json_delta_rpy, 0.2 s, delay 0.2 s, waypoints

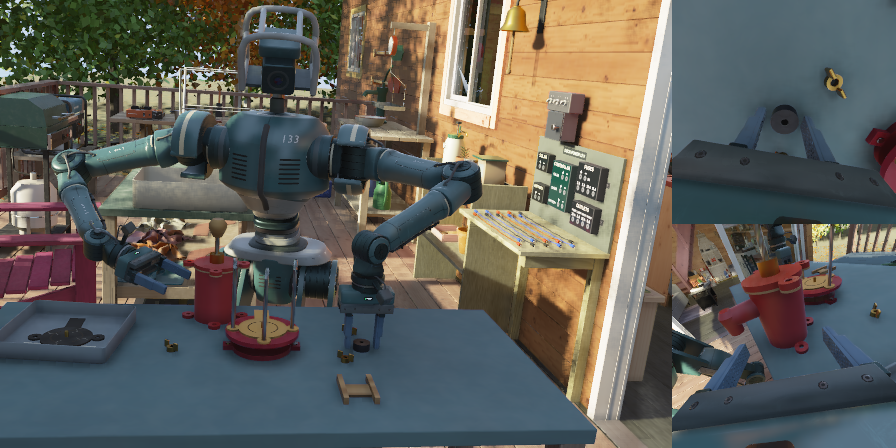R 363 -139 70, 12 96 -27, 99 -12 0, 102. L 440 310 15, 0 0 -100, 29 -96 0, 50. Base. Camera 1737 418 587, -96 -14 -24, -16 98 7

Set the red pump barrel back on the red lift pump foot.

{"right": {"position": {"x": 0.8, "y": -0.5, "z": 0.4}, "rotation": {"roll": -0.2, "pitch": -0.1, "yaw": 0.1}}, "left": {"position": {"x": 0.1, "y": -0.1, "z": 0.3}, "rotation": {"roll": 0.0, "pitch": 0.0, "yaw": 0.3}, "grip": 0.09}, "base": {"forward": -0.5, "left": 0.1, "turn_left": 0.0}}
